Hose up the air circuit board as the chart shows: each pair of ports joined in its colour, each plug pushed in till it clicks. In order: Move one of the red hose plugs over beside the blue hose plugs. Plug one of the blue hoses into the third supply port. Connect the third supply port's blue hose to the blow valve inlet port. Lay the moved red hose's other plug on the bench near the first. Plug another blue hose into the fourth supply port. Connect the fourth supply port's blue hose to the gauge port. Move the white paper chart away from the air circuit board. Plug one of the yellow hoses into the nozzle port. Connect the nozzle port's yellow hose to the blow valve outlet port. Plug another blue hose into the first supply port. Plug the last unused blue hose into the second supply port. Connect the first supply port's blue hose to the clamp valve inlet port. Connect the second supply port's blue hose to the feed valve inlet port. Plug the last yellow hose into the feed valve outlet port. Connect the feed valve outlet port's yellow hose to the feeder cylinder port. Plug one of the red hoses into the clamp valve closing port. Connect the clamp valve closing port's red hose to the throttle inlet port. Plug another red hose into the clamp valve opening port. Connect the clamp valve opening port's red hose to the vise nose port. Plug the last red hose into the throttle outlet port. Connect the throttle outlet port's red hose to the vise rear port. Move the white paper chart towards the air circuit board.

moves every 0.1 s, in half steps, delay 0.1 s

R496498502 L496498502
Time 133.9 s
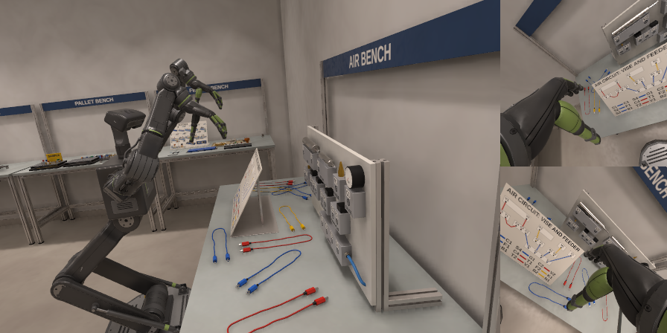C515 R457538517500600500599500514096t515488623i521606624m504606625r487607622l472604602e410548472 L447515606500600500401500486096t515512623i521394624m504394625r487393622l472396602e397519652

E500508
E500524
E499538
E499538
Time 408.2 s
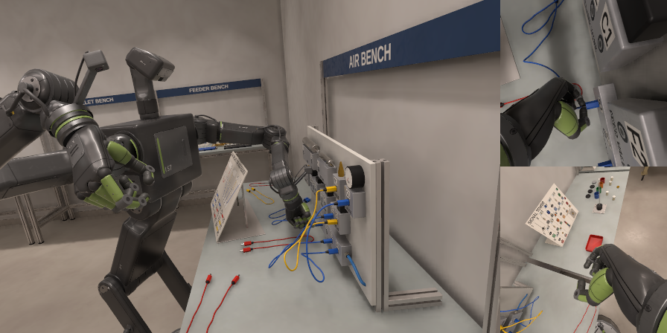C515 R459534358563571530507533406014t517526606i517567608m507543575r490540566l479539560e361529376 L544621485552573456512443419000t517463605i519446607m507456566r490459559l479460553e520551554

Lt501500500i500501500m500500503r500500502l500501502
Lm500500503r500500503l500501502
Lt501500501m500500503l501500502
Lr500500502l501500502
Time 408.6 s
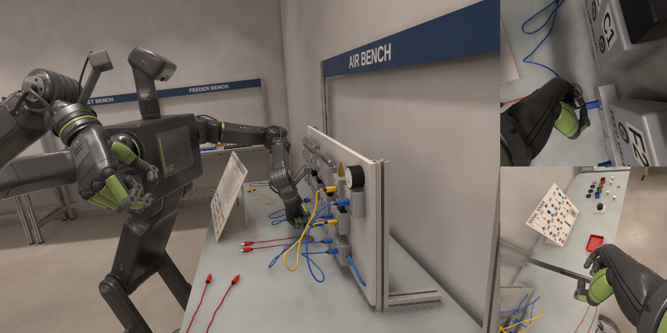C515 R460535358563571530507534406014t517526606i517567608m507543575r490540566l479539560e360529376 L544621485552573456512443419000t517464605i519445608m507456569r490459561l478460556e520551554

Lm500500502r500500502 E492500
E468500
Ll500500501 E435500
E404500
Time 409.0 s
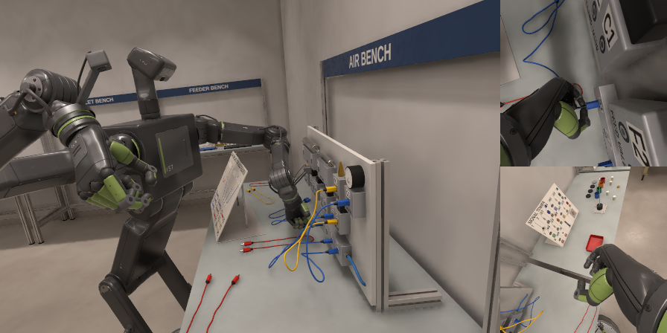C515 R459535358563571530507534406014t517526606i517567608m507543575r490540566l479539560e360529376 L544621485552573456512443419000t517464606i519445608m507457571r490459564l479460557e520551554

E384500
E381500
E396500
E427500
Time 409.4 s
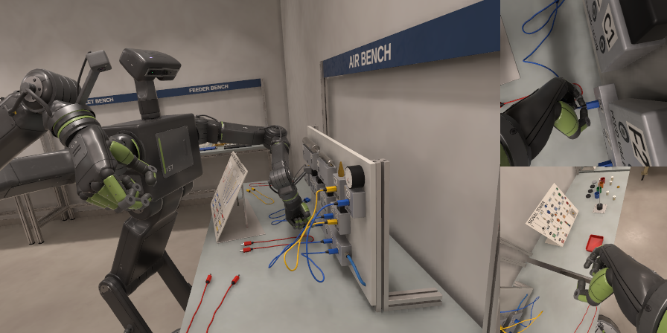C515 R459535358563571530507534406014t517526606i517567608m507543575r490540566l479539560e360529376 L544621485552573456512443419000t517464606i519445608m507457571r490459564l479460558e520551554

hold
hold
hold
hold
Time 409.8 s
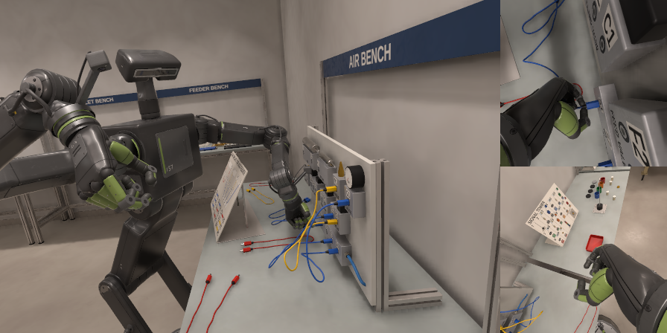C515 R459535358563571530507534406014t517526606i517567608m507543575r490540566l479539560e360529376 L544621485552573456512443419000t517464606i519445608m507457571r490459564l479460558e520551554

hold
hold
L497494503
L486480509501502502500t501502500i500499500m500500501r500501501
L477458516t500505500i499494500m499500502l500500501
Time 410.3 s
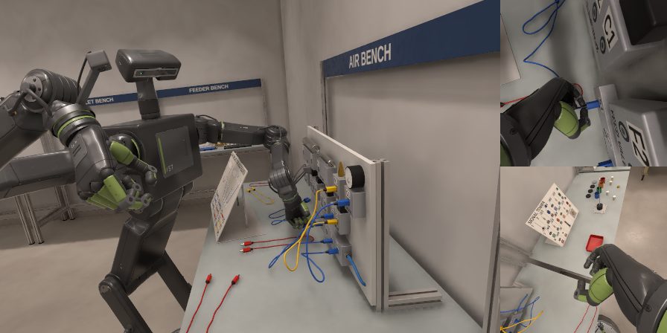C515 R459535358563571530507534406014t517526606i517567608m507543575r490540566l479539560e360529376 L543620485551574456512443419000t517464606i519445608m507457572r491459564l479460558e520550555

L474428525503502503500t500509502i499489500r500500502
L473408530504504505500t500508501i499489500m500500502l500500501e503448531
L480396535504506505500e501440541
L486396540504508505500t500502499m500500501e496440545
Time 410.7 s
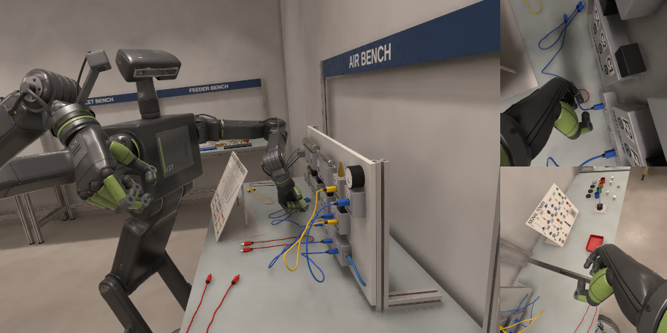C515 R459534358563571530507534406014t517526606i517567608m507543575r490540566l479539560e360528377 L538602491548575456511445417013t517473607i518433608m506457574r491459566l479460559e521540562

L489398546503512503500
L491398549503514500500
L495402556502516499500
L496404561503518497500l500501501
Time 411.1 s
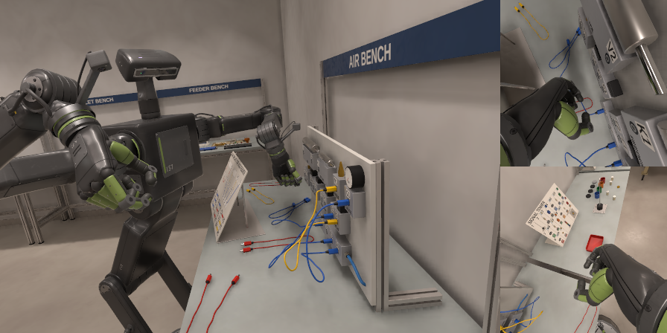C515 R459535358563571530507534406014t517526606i517567608m507543575r490540566l479539560e360529377 L535580501543576452502446416014t518473606i518433608m506457574r491459566l479460559e517530575

L495408566502520496500
L498410569502522493500
L502414574502524493500
L504418577504526492500
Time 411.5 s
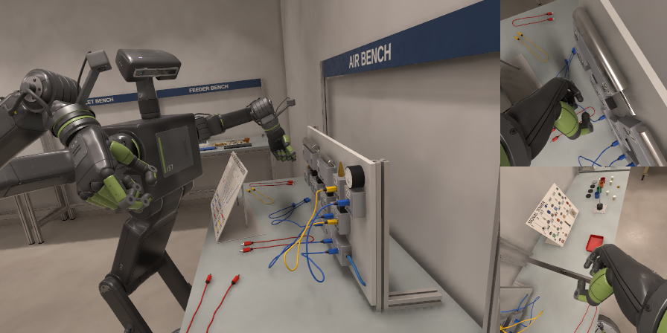C515 R459535358563571530507534406014t517526606i517567608m507543575r490540566l479539560e360529377 L535561515539575447486448416014t517473606i518433608m506457574r491459566l478461560e507524592

L507424580502526490500
L509428586501524489500
L515432589501524486500
L520438590503524485500
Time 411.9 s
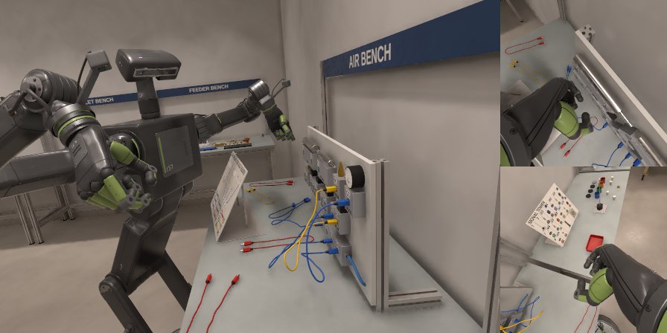C515 R459535358563571530507534406014t517526606i517567608m507543575r490540566l479539560e360529377 L537545533535573441466451420014t517473606i518433608m506457574r491459566l478461560e492526608

L527446592506524485500
L536454593506522485500
L540466582506516485500
L539478566506510485500
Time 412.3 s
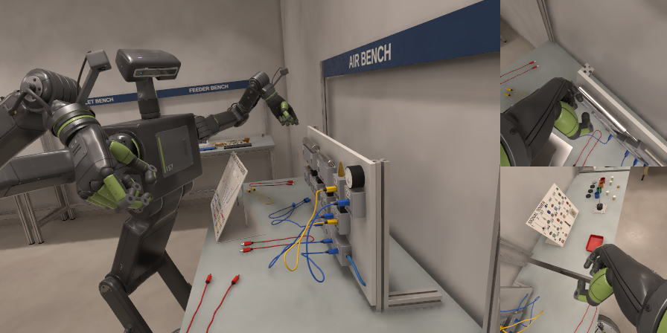C515 R459534358563571530507533406014t517526606i517567608m507543575r490540566l479539560e360529377 L544535553533572439449459424014t517473606i518433608m506457574r491459566l478461560e479531617

L534488547507508486500
L527496532507506489500
L514500514
L504500505
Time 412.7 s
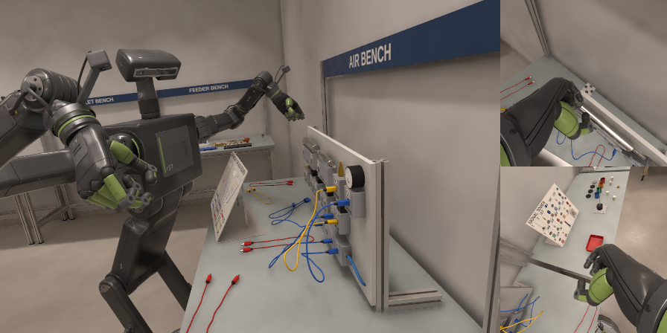C515 R459534358563571530507533406014t517526606i517567608m507543575r490540566l479539560e360529377 L550534560536571440443466425014t517473606i518433608m506457574r491459566l478461560e475532619

hold
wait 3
L500500497
hold
hold
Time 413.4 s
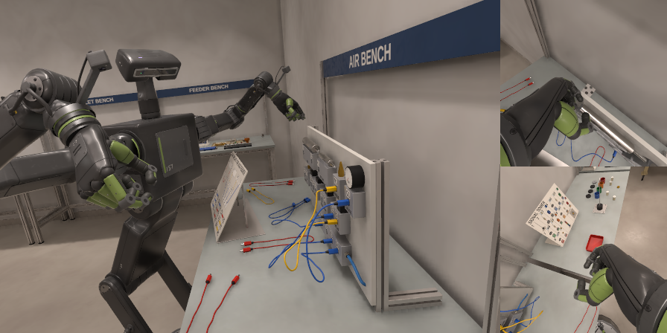C515 R459534358563571530507533406014t517526606i517567608m507543575r490540566l479539560e360529376 L550534560536571440443466425014t517473606i518433608m506457574r491459566l478461560e475532619

hold
B499502502
B498509507
B496519515
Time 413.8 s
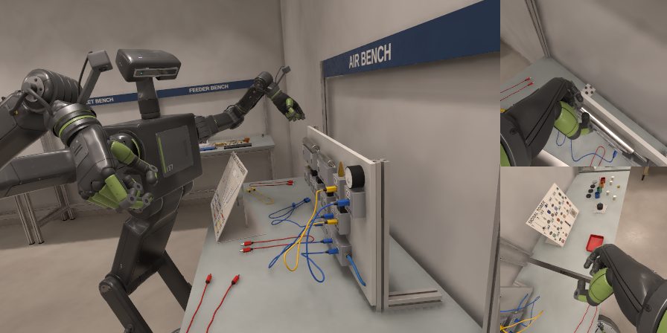C515 R460535359563571531508534406014t517526606i517567608m507543575r490540566l479539560e362529378 L549534561537572441444466425014t517473606i518433608m506457574r491459566l478461560e475532621

L500500510500500500500 B493529523
B491538530
L500502513 B489545536
B487552541
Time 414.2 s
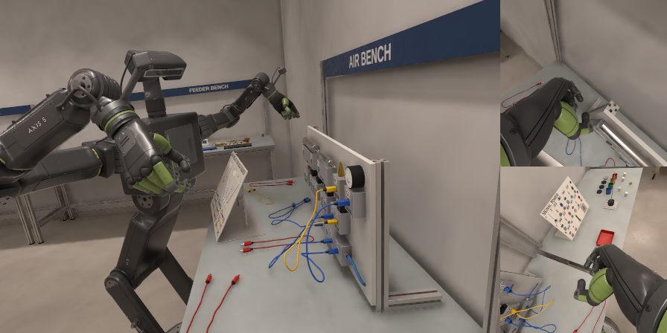C515 R475534380560571536516533407014t517526606i517567608m507543575r490540566l479539560e375529389 L547534589542572444451466420014t517473606i518433608m506457574r491459566l478461560e466532641

B485557545
B484559548
B484561550
B484561549
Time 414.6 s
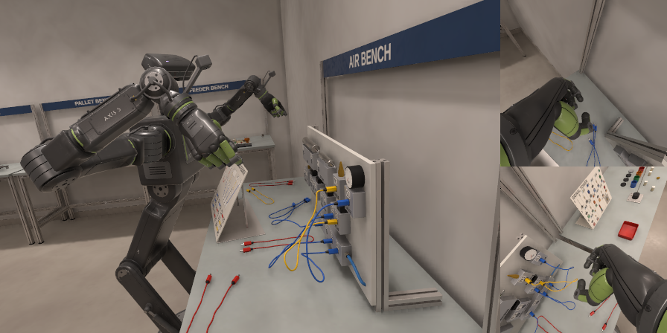C515 R495535416554571544529534410014t517526606i517567608m507543575r490540566l479539560e394529411 L536534633549572451462466414014t517473606i518433608m506457574r491459566l478461560e450532673

B484559547
B485556545
B487551542
B489545536
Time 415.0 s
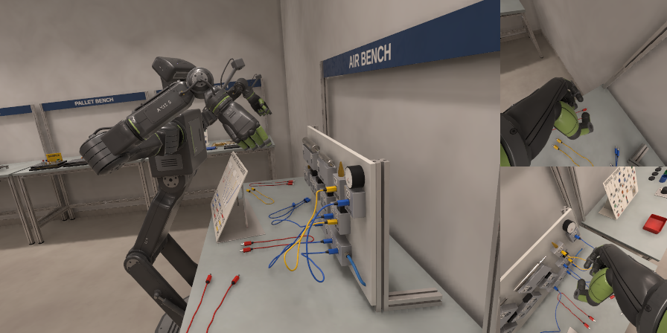C515 R509534454548572551541533415014t517526606i517567608m507543575r490540566l479539560e410529434 L520535674555572457474466410014t517473606i518433608m506457574r491459566l478461560e430532702

B491537529
B493528522
B496518515
B498508507
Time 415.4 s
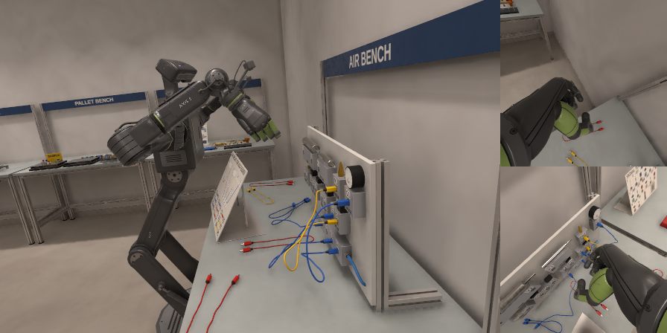C515 R514534474544572554546533418014t517526606i517567608m507543575r490540566l479539560e417529447 L510534695558571461480466408014t517473606i518433608m506457574r491459566l478461560e418532715

hold
hold
hold
hold
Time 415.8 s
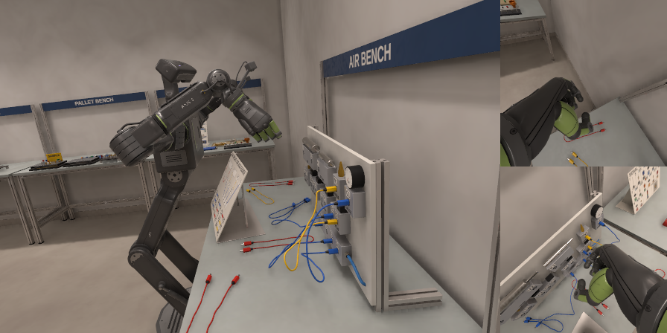C515 R514535473544571554547534418014t517526606i517567608m507543575r490540566l479539560e417529447 L510534694558572462481467408014t517473606i518433608m506457574r491459566l478461560e417532716

hold
hold
hold
hold
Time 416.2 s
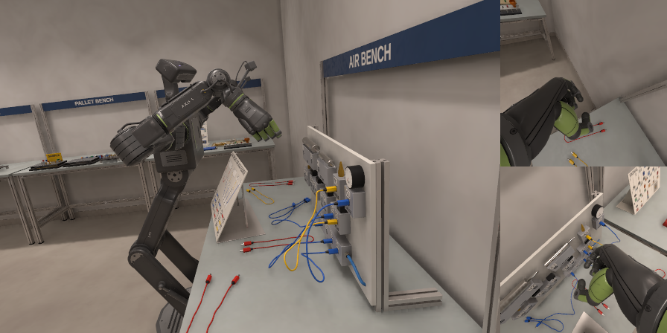C515 R514534474544571554547533418014t517526606i517567608m507543575r490540566l479539560e417529448 L509534695558572462481466408014t517473606i518433608m506457574r491459566l478461560e417532716

R497506505505494495500t499497500i499504499
R496512517509486487500t499496500
R494524541520474480500i499504500
R494534564527466477500
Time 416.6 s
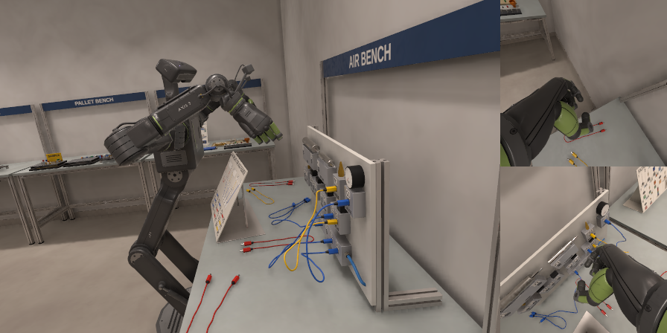C515 R514537478543563564558535426019t517523606i517571607m507543575r490540566l479539560e410527448 L510534694558572462481466408014t517473606i518433608m506457574r491459566l478461560e417532716

R494540580531464477500
R495542592530462482500
R499544599526462489500
R501542601521464495500
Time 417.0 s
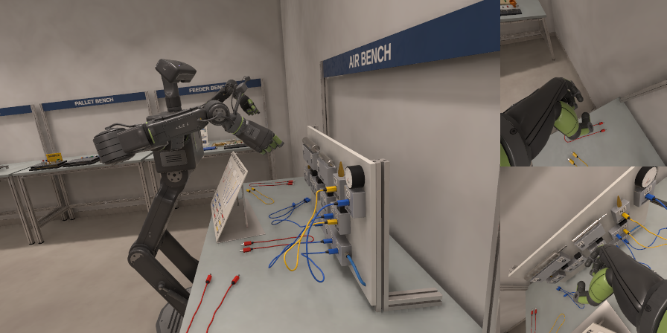C515 R512545498530543585579539453020t517522606i517572608m507543575r490540566l479539560e406528449 L509534694558572462481466408014t517473606i518433608m506457574r491459566l478461560e417532716

R502542605515466500500
R504542604507466504500
R507540606503468505500
R508540603498472507500
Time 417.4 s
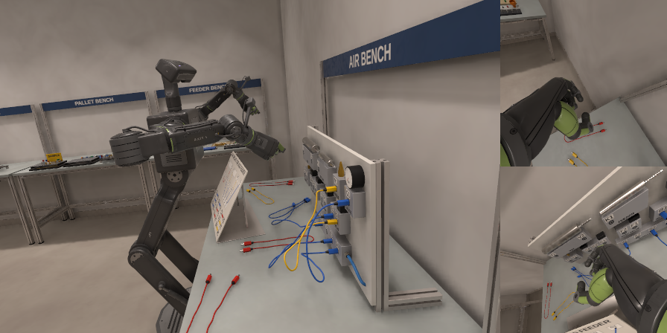C515 R513554520506537593587543477020t517522606i517572608m507543575r490540566l479539560e420531447 L509534694558572462481466408014t517473606i518433608m506457574r491459566l478461560e417532716

R508540603494474508500
R510538605490476509500
R514538604484478510500e620526525
R518540603480480509500e626522540
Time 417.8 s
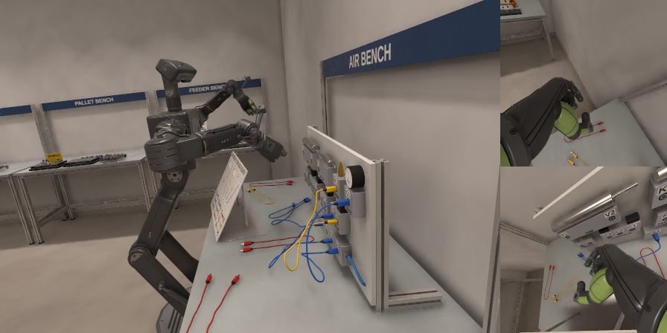C515 R514564543486543589587548490020t517522606i517572608m507543575r490540566l479539560e444537450 L510534694558572462481466408014t517473606i518433608m506457574r491459566l478461560e417532716

R520542600477482506500e625514552
R522546600472482505500
R525544597468484502500
R527546596465484501500
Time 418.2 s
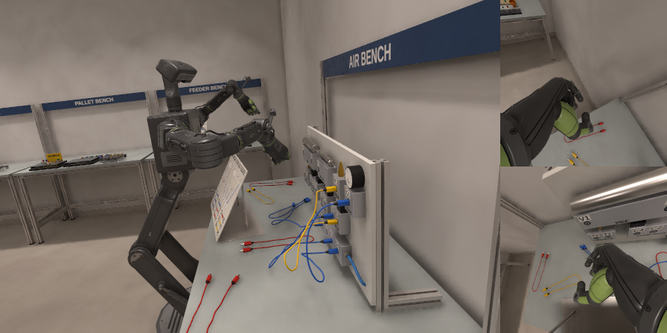C515 R519574564473559576586550492020t517522606i517572608m507543575r490540566l479539560e470540464 L510534695558572462481466408014t517473606i518433608m506457574r491459566l478461560e417532716

R530550593464486497500
R536554590461486492500
R540558585458486488500
R545562577455486485500e568490629
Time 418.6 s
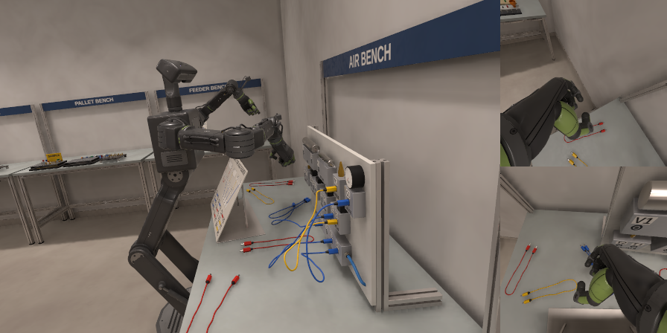C515 R527587583468579553589544488020t517522606i517572608m507543575r490540566l479539560e491540489 L510534695558572462481466408014t517473606i518433608m506457574r491459566l478461560e417532716

R552566565456486480500e554488631
R557572553459486476500 Le500500500
R559578538461486471500
R562578523465484468500
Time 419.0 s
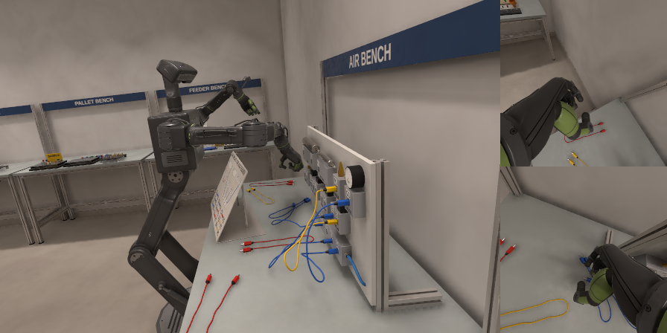C515 R540603594479595522596525487020t517522606i517572608m507543575r490540566l479539560e500539515 L510534695558572462481466408014t517473606i518433608m506457574r491459566l478461560e417532716

R561588505471482468500
R558584493477482469500
R545574484485486475500
R532562481491488480500
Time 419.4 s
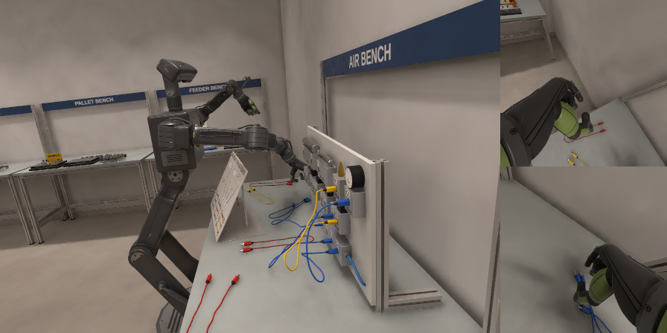C515 R553621594497600503600503497020t517522606i517572608m507543575r490540566l479539560e500547526 L510535695558572462481466408014t517473606i518433608m506457574r491459566l478461560e417532716

R518546483495490487500
R508532490498494492500
R502518493e500504506
R499508496500498498500e499500502
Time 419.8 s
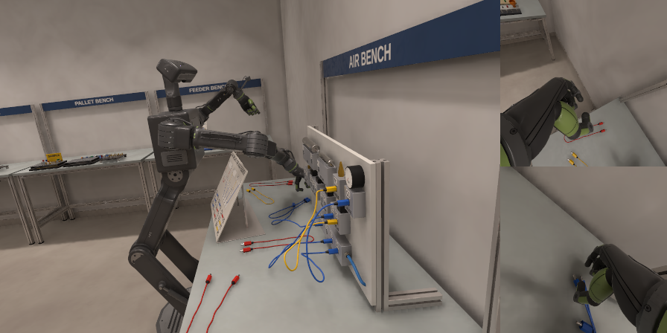C515 R556629592504600500600496501020t517522606i517572608m507543575r490540566l479539560e499551527 L510534695558572462481466408014t517473606i518433608m506457574r491459566l478461560e417532716

Re498502500
hold
hold
hold
hold
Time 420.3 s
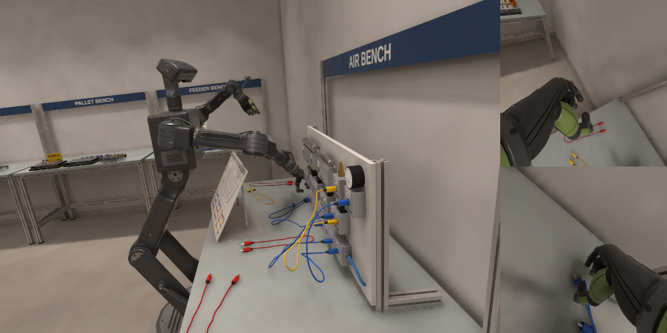C515 R557629592504600500600496502020t517522606i517572608m507543575r490540566l479539560e499552527 L510534695558572462481466408014t517473606i518433608m506457574r491459566l478461560e417532716

hold
hold
R497496497
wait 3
R496520493502502500500
R495542489502504501500
